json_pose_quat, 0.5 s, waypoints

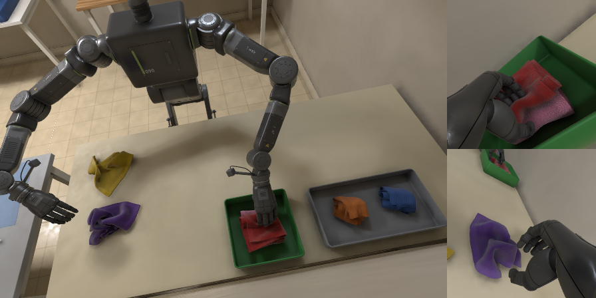R 521 -419 127, 14 21 -97, 53 81 26, 39, tips 15 20 124, 21 74 125, 4 74 125, -12 75 121, -28 77 109. L 638 289 53, 24 -1 -97, -97 4 -24, 46, tips 15 -17 124, 21 -78 125, 4 -78 125, -13 -76 122, -27 -78 109. Base. Camera 824 210 910, -50 -2 -87, 14 99 -10
{"right": {"position": [0.521, -0.419, 0.127], "rotation": [0.039, 0.284, 0.950, 0.124], "gripper": 0.039, "thumb": [0.015, 0.020, 0.124], "index": [0.021, 0.074, 0.125], "middle": [0.004, 0.074, 0.125], "ring": [-0.012, 0.075, 0.121], "little": [-0.028, 0.077, 0.109]}, "left": {"position": [0.638, 0.289, 0.053], "rotation": [0.085, -0.688, 0.716, -0.086], "gripper": 0.046, "thumb": [0.015, -0.017, 0.124], "index": [0.021, -0.078, 0.125], "middle": [0.004, -0.078, 0.125], "ring": [-0.013, -0.076, 0.122], "little": [-0.027, -0.078, 0.109]}, "base": [0.000, 0.000, 0.000]}

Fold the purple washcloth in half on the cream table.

{"right": {"middle": [0.004, 0.075, 0.125], "little": [-0.027, 0.077, 0.109]}, "left": {"position": [0.632, 0.289, 0.054], "rotation": [0.085, -0.688, 0.715, -0.088], "thumb": [0.015, -0.016, 0.124], "index": [0.021, -0.077, 0.125], "middle": [0.004, -0.077, 0.125], "ring": [-0.013, -0.078, 0.122], "little": [-0.028, -0.080, 0.109]}}
